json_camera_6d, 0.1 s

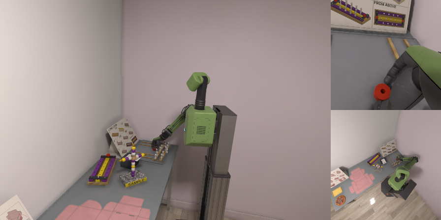R -104 370 1925, -25 97 7, -68 -23 70, 22, tips 15 21 125, 15 72 125, 6 43 74, -10 40 66. Base. Camera 895, 6 -96 -26
{"arm": {"position": [-0.104, 0.370, 1.925], "rotation": [-0.688, -0.122, -0.715, -0.682, -0.226, 0.695], "gripper": 0.022, "thumb": [0.015, 0.021, 0.125], "index": [0.015, 0.072, 0.125], "middle": [0.006, 0.043, 0.074], "ring": [-0.010, 0.040, 0.066]}, "base": [0.000, 0.000, 0.000]}

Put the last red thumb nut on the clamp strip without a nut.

{"arm": {"position": [-0.105, 0.373, 1.925], "rotation": [-0.670, -0.112, -0.733, -0.699, -0.235, 0.675], "gripper": 0.014, "thumb": [0.015, 0.027, 0.125], "index": [0.015, 0.069, 0.125], "middle": [0.006, 0.043, 0.075], "ring": [-0.010, 0.040, 0.067]}, "base": [0.000, 0.000, 0.000]}
